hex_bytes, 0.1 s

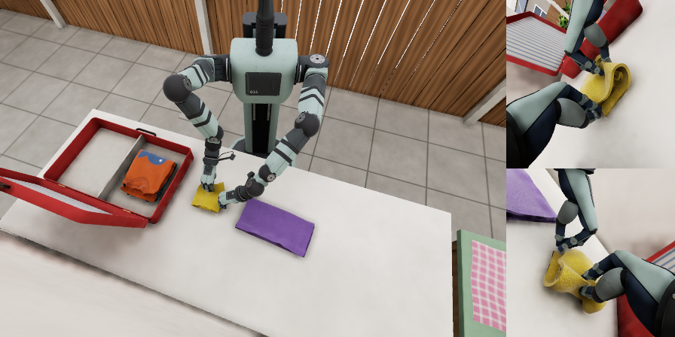R -182 1040 474, -5 96 -27, -22 -27 -94, 4, tips 7 24 104, 19 38 104, 5 42 107, -11 37 102. L -119 1053 419, -16 99 -1, 99 16 6, 0, tips 11 -35 103, 19 -41 105, 3 -41 105, -11 -42 102. Base. Camera 1082, 0 87 48, 100 0 0

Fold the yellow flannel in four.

8017FF7FA7FE8067EAFEC8008008008008008008008008008008008008157F281E7F97FD80CFFB800800800800800800800800800800800800800800800
